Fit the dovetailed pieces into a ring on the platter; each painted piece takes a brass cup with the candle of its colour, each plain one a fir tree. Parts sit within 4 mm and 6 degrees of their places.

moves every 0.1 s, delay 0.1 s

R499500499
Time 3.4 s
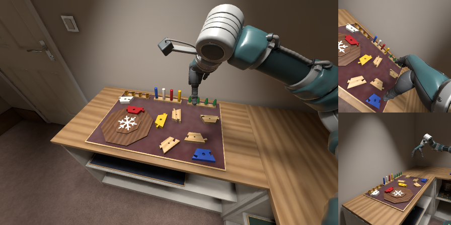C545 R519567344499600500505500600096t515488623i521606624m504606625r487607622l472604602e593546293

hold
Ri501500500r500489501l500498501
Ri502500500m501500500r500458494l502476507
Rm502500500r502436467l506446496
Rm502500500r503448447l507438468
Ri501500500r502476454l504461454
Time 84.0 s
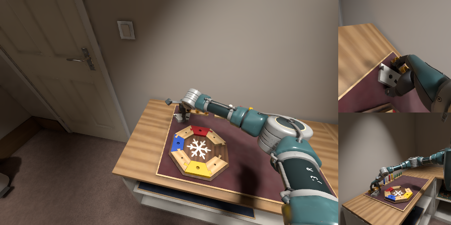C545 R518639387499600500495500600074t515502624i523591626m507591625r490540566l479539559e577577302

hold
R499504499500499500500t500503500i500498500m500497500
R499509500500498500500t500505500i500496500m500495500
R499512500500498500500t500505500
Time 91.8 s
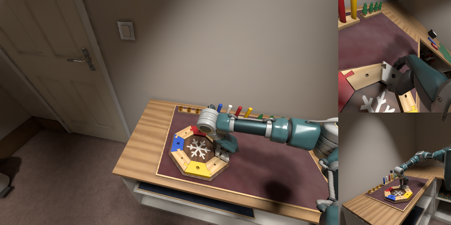C545 R559639330500600505598502478048t515515624i523578626m506578625r489543556l478542551e599565289

hold
R499501499
R498500500
hold
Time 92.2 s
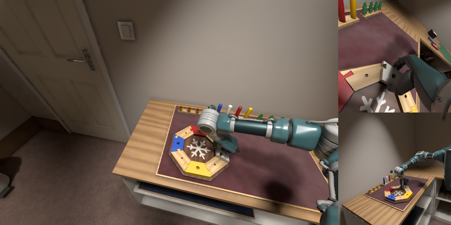C545 R560639330499600505598502478048t515515624i524578626m506578625r489543556l478542551e599566289

hold
R499500499497501501500
R499499499494501502500
R499500498495500501500
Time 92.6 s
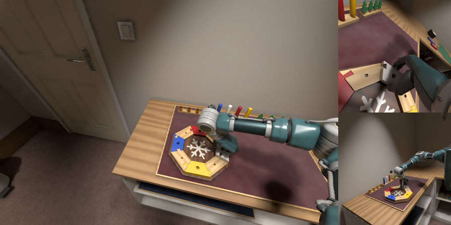C545 R560639330498600502597502477048t515515624i524578626m506578625r489543556l478542551e598566289

hold
R498501498
R497501499
R498500499
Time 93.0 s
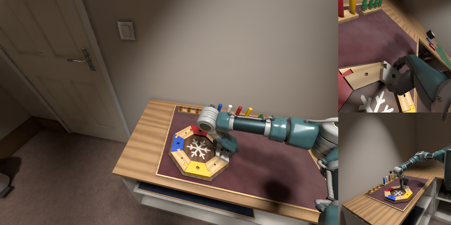C545 R559639329498600499597502478048t515515624i524578626m506578626r489543556l478542551e598566289

R500500499
hold
hold
hold
R499500500
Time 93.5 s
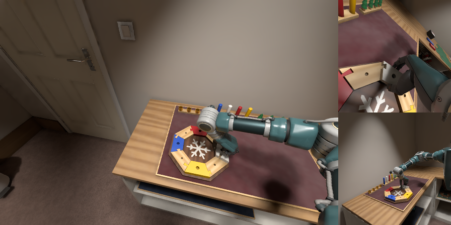C545 R559640329498600499598502478048t515515624i524578626m506578625r489543556l478542551e598566289

R499502500
R498503500
R498504500
R498504500e497499503
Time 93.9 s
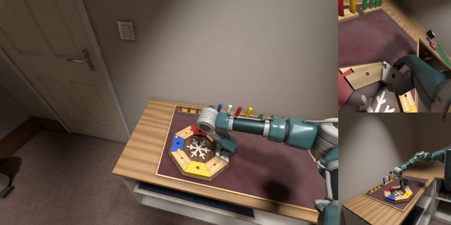C545 R559640330498600499597502478048t515515624i524578626m506578625r489543556l478542551e598567290

R499504500
R499503500
R499503499
R499503499
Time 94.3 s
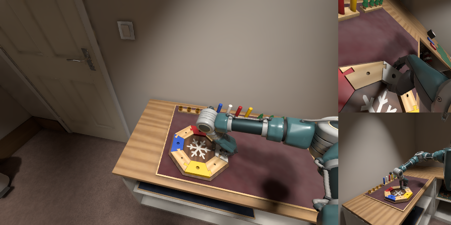C545 R559642330498600499597502478048t515515624i524578626m506578625r489543556l478542551e597566290

hold
hold
R499499499
hold
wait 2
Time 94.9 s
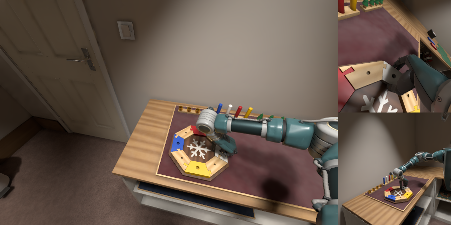C545 R559643330498600499597502478048t515515624i524578626m506578626r489543556l478542551e597567290

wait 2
Rt502520497i499490499m500490498
Rt500502500i500499500m500499500
R499498499t500499500i500501500m500501500
Rt500499500i500502500m500502500
Rt500499500i500502500m500502500
R499498499t500498500i500503500m500502500
R499493500500499500500t500492500i500507500m500507500r500499502l500499501
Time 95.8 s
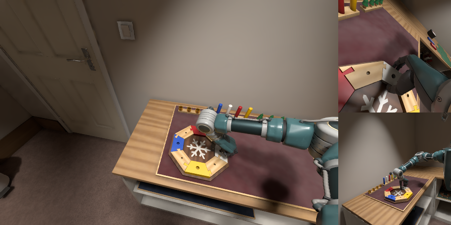C545 R559642330498600499597502478052t515513625i524580626m506580626r489543556l478542551e597566290

R499485502500498500500t500494500i500506500m500506500r500498506l500500503
R497476509500494500500t500496500i500503500m500503500r500499504l500499504
R494472518500488500500t501500500r501497504l501498506
R490477533500479500500t500501500r501498504
